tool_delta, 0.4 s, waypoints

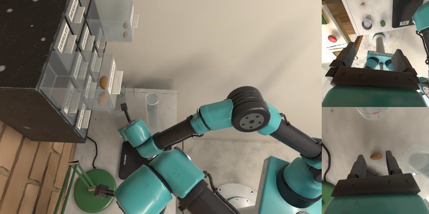R -134 928 377, -28 86 42, 83 0 56, 51. L -30 622 44, 0 100 0, 38 0 92, 94. Camera 975, 1 89 46, 100 -1 0

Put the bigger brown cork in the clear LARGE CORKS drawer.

R497501525500500499500 L500500500
